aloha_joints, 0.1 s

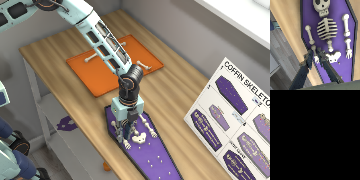R joints 31 54 -18 89 16 44 42, 395 -376 842, -11 1 -99, 99 -12 -11, 19. Torso joints 410. Base. Camera -66 -1081 1930, 41 57 -71, 81 -58 1
[0.544, 0.948, -0.320, 1.561, 0.281, 0.769, 0.737, 0.14, 0.410, 0.000, 0.000, 0.000]

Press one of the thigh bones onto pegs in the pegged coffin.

[0.544, 0.949, -0.320, 1.557, 0.280, 0.774, 0.738, 0.14, 0.410, 0.000, 0.000, 0.000]
